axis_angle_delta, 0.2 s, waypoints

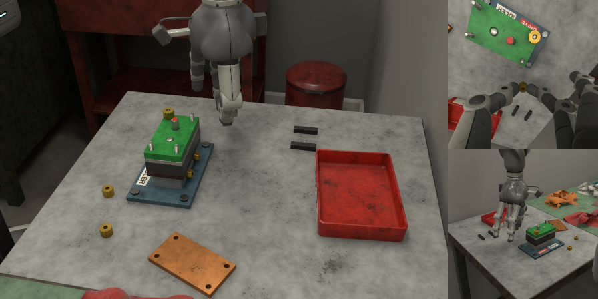R 563 98 94, -1 0 -100, -49 87 0, 11, tips 0 -19 175, 30 94 176, 0 16 177, -30 94 176. Base. Camera 780 -533 512, -26 75 -60, 95 31 -3

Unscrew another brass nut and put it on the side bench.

position: 1.4 0.9 -3.6; rotation: 0.00 -0.04 -1.00 14.7; gripper: 0.0; thumb: 0.0 1.0 -0.4; index: 0.0 0.0 0.0; middle: 0.0 -1.3 -0.5; ring: 0.0 0.0 0.0
base: 0.0 0.0 0.0
